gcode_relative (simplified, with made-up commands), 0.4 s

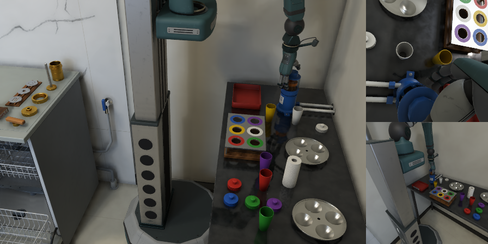R 489 138 1026, 35 49 -80, -47 -65 -60, 88, tips 15 -5 124, 22 97 125, 4 98 125. Camera 242 -1271 1766, -13 80 -58, 99 16 0

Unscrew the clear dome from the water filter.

G91 G1 X-2.5 Y1.0 Z0.1 A0.1 B-0.1 C-17.2 S55.4
M100 (thumb) 0.2 9.1 0.2
M100 (index) -0.7 -3.1 0.0
M100 (middle) 0.0 -8.3 -0.4
